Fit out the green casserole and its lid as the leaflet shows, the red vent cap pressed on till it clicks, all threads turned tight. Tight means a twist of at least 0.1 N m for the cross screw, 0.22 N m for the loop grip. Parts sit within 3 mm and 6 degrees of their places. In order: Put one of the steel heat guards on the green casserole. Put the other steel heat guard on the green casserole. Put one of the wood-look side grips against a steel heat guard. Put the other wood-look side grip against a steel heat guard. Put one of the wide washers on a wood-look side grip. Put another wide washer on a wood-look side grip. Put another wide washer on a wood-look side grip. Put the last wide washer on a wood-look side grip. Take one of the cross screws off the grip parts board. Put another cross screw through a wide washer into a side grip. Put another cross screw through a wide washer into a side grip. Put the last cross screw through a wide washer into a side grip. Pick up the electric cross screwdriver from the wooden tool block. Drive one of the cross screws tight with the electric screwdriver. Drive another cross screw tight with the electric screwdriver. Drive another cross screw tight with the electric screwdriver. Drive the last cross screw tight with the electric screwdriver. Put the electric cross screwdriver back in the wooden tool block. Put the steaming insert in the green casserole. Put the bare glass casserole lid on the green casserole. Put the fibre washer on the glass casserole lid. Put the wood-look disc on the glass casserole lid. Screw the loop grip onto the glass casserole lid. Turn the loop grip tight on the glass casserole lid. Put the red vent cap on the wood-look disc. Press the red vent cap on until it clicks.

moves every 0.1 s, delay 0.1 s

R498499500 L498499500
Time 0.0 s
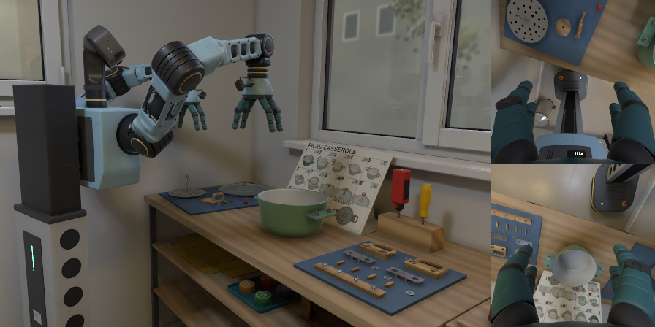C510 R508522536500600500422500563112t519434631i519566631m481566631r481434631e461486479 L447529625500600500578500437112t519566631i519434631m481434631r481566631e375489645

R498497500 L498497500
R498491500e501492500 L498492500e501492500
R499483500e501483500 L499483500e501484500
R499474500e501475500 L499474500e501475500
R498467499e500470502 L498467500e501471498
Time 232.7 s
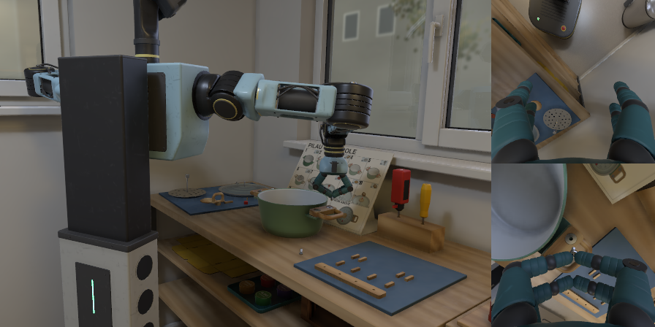C510 R567579547500600500599500489001t519492609i519509609m481507608r481493608e557507472 L404541612500600499401500514112t519566631i519434631m481434631r481566631e332491586

R499508500500489499500
hold
R499501499
hold
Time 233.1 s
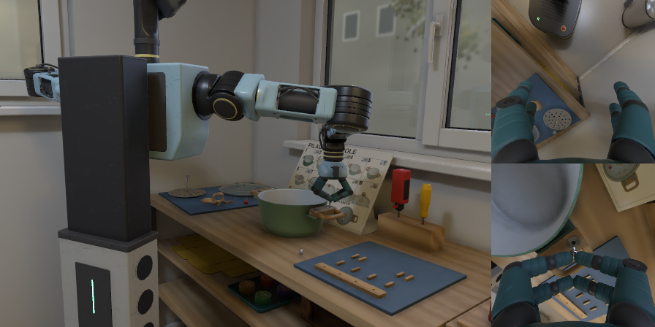C510 R567581547500600500600500499001t519492609i519509609m481507608r481493608e557508473 L404541612500600499401500514112t519566631i519434631m481434631r481566631e332491586

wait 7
R499500500
R499501501
R500503502
R500504502
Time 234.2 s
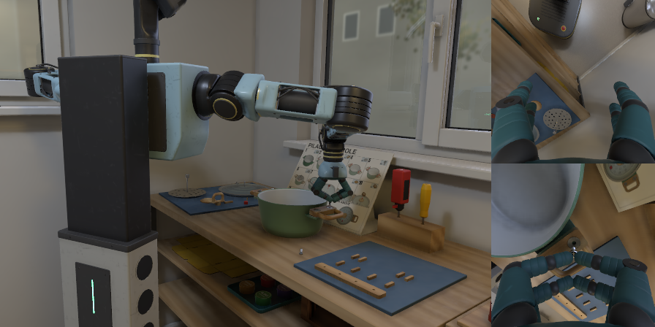C510 R567582547500600500600500499001t519492609i519509609m481507608r481493608e557508473 L404541612500600499401500514112t519566631i519434631m481434631r481566631e332491586

R500505502
R499505501
R499505500500500500500
R499504500
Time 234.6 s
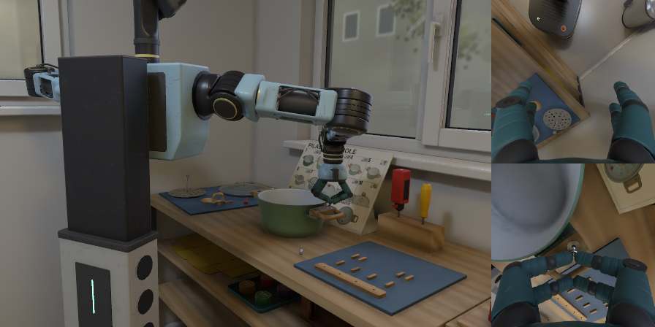C510 R567584548500600500600500499001t519492609i519509609m481507608r481493608e557509474 L404541612500600499401500514112t519566631i519434631m481434631r481566631e332491586

hold
R499502500
hold
R499501500
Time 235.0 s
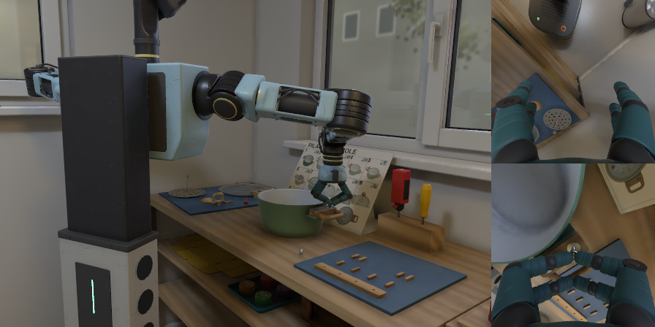C510 R567585548500600500600500499001t519492609i519509609m481507608r481493608e557510475 L404541612500600499401500514112t519566631i519434631m481434631r481566631e332491586

R499501500
hold
hold
R499500499
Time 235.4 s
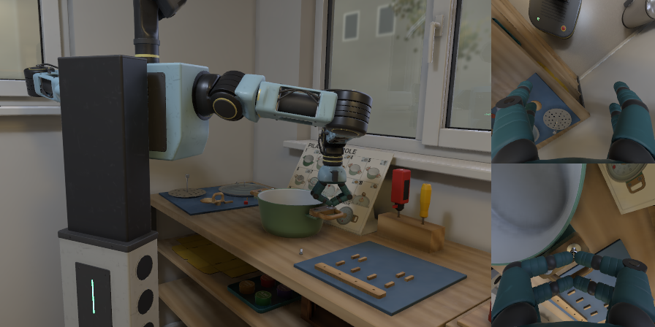C510 R566585548500600500600500498001t519492609i519509609m481507608r481493608e557510475 L404541612500600499401500514112t519566631i519434631m481434631r481566631e332491586

R499501499
R499502499
R499503499
R500503499
R500503499
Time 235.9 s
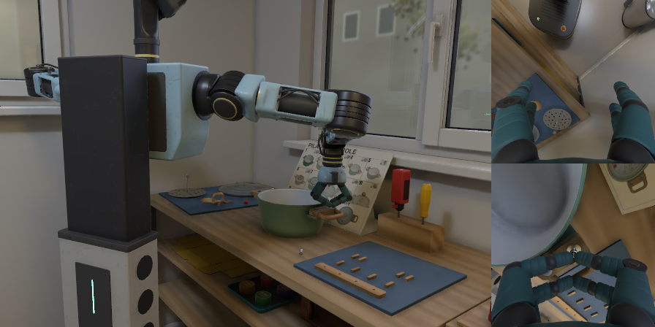C510 R566586548500600500600500498001t519492609i519509609m481507608r481493608e557511475 L404541612500600499401500514112t519566631i519434631m481434631r481566631e332491586

R500503499
hold
Rt500503497i500498499
hold
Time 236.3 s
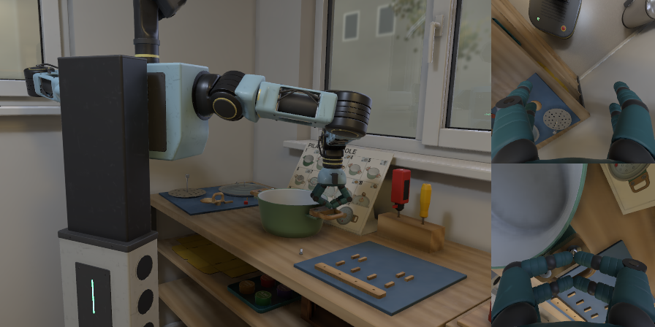C510 R566587548500600500600500499001t519492609i519509610m481507609r481493609e557511475 L403541612500600499401500514112t519566631i519434631m481434631r481566631e332491586

hold
Rt500502499i500499500m500499500r500501500
Rt500500501i500499500m500499500r500501500
Rt500498500i500502500m500502500r500498500
Rt500495500i500504500m500504500r500496500
Rt500492500i500507500m500508500r500492500
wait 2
Rm500503500
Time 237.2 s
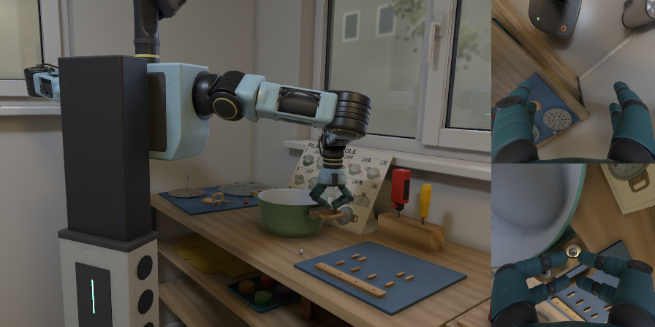C510 R567587548500600500600500498014t519485609i519515610m481514609r481486609e557511475 L404541612500600499401500514112t519566631i519434631m481434631r481566631e332491586

hold
Rr500499500
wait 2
R499493499
R499486499
R499477499
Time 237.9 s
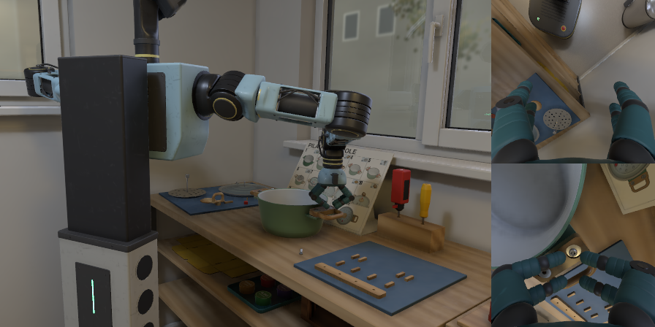C510 R567586548500600500600500499016t519484610i519516610m481516609r481484609e557510475 L404541612500600499401500514112t519566631i519434631m481434631r481566631e332491586

R499471500
R499469500
R499472499
R499481499
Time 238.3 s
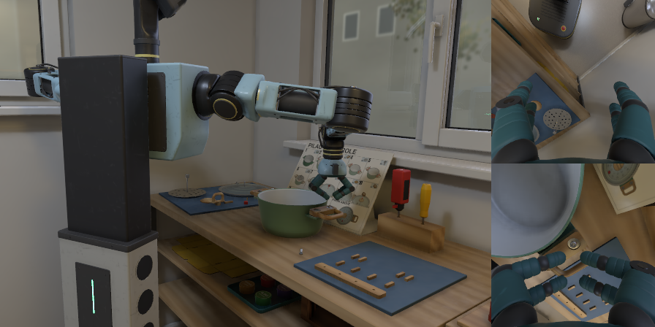C510 R566578548500600500600500499016t519484610i519516610m481516609r481484609e557507473 L404541612500600499401500514112t519566631i519434631m481434631r481566631e332491586

hold
R500496499
hold
hold
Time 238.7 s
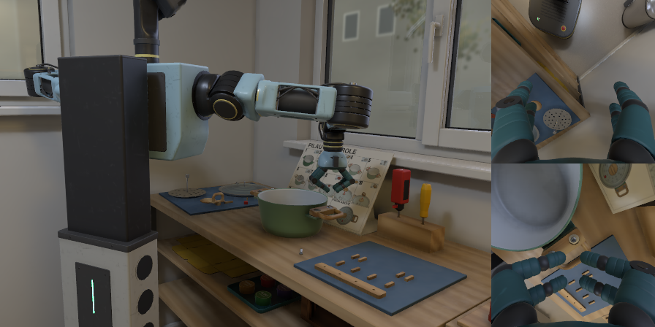C510 R566574548500600500600500499016t519484610i519516610m481516609r481484609e557507473 L404541612500600499401500514112t519566631i519434631m481434631r481566631e332491586

hold
B500499497
B499496487
B497491472
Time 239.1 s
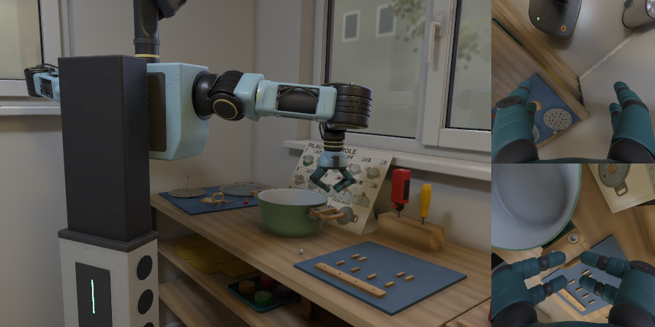C510 R567574546500600500600500497016t519484610i519516610m481516609r481484609e557507471 L405542612500600499401500515112t519566631i519434631m481434631r481566631e333491587

B496486457
B495482445
B494479435
B493477428
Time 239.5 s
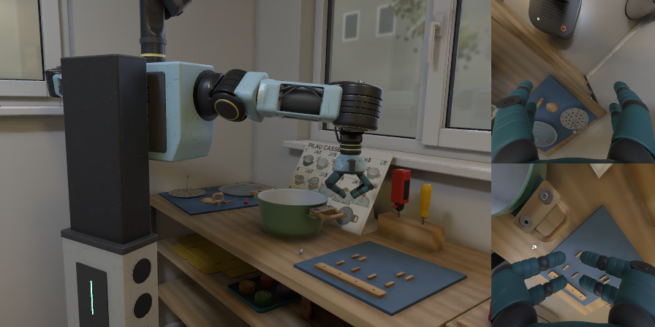C510 R578574520500600500598500482016t519484610i519516610m481516609r481484609e556507448 L427541610500600499404500530112t519566631i519434631m481434631r481566631e352491596

B492476424
B492476423
B492477426
B493478432
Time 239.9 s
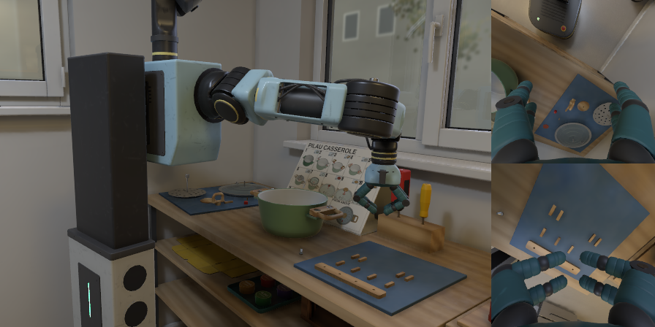C510 R585574480500600500592500462016t519484610i519516610m481516609r481484609e548507414 L458541600499600500413500549112t519566631i519434631m481434631r481566631e381491603

B494481440
B496484451
B497489465
B498494480
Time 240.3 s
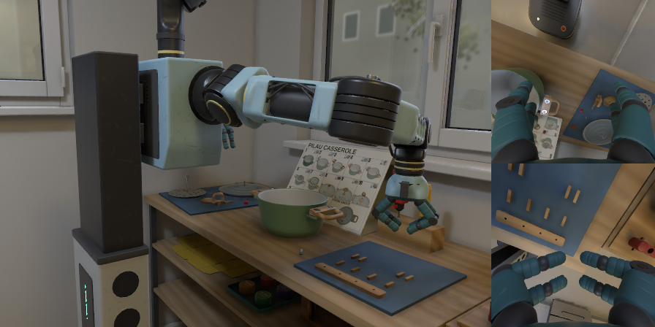C510 R586574453500600500586500449016t519484610i519516610m481516609r481484609e540507393 L477541590499600500421500562112t519566631i519434631m481434631r481566631e402491604

hold
hold
hold
hold
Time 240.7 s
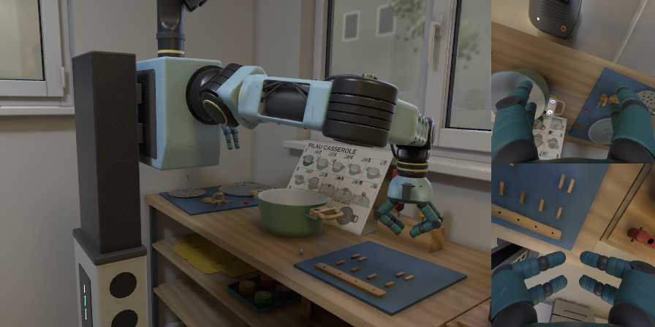C510 R585574452500600500585500448016t519484610i519516610m481516609r481484609e539507392 L478541590499600499422500563112t519566631i519434631m481434631r481566631e403491604

hold
hold
hold
hold
